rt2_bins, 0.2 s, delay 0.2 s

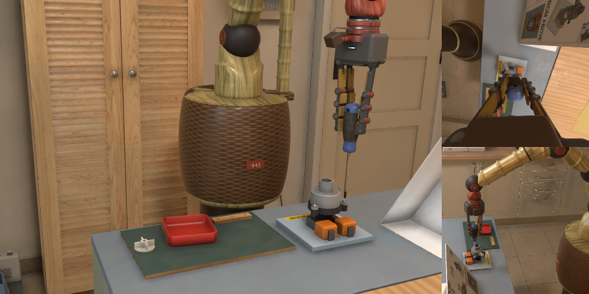R 691 2 246, 0 -2 -100, 95 30 -1, 30. Base. Camera 1520 -568 445, -91 32 -26, 32 95 2

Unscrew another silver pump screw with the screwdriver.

0 129 128 128 128 128 39 214 128 128 128
